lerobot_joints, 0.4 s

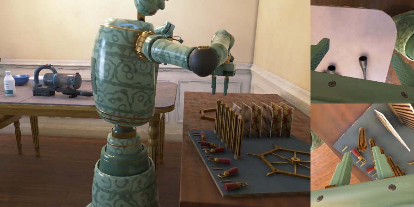R joints 75 75 -57 134 135 -125 51, 361 -313 189, 0 0 -100, 77 -64 0, 36. L joints 22 86 7 130 150 -135 62, 342 392 241, 1 0 -100, -50 -87 0, 110. Torso joints 275. Base. Camera -174 -1359 435, 23 94 -25, 97 -24 1
{"right_j1.pos": 75.3, "right_j2.pos": 75.0, "right_j3.pos": -57.4, "right_j4.pos": 134.4, "right_j5.pos": 135.2, "right_j6.pos": -125.0, "right_j7.pos": 51.2, "right_grip.pos": 33, "left_j1.pos": 22.1, "left_j2.pos": 85.7, "left_j3.pos": 6.8, "left_j4.pos": 130.0, "left_j5.pos": 149.7, "left_j6.pos": -135.5, "left_j7.pos": 62.3, "left_grip.pos": 100, "t1.pos": 275.4, "forward.pos": 0.0, "left.pos": 0.0, "turn_left.pos": 0.0}

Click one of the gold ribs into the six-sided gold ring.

{"right_j1.pos": 72.4, "right_j2.pos": 75.3, "right_j3.pos": -57.3, "right_j4.pos": 134.6, "right_j5.pos": 131.4, "right_j6.pos": -122.5, "right_j7.pos": 49.0, "right_grip.pos": 33, "left_j1.pos": 22.2, "left_j2.pos": 85.7, "left_j3.pos": 6.7, "left_j4.pos": 130.0, "left_j5.pos": 149.6, "left_j6.pos": -135.4, "left_j7.pos": 62.3, "left_grip.pos": 100, "t1.pos": 275.5, "forward.pos": -0.1, "left.pos": 0.1, "turn_left.pos": 0.0}
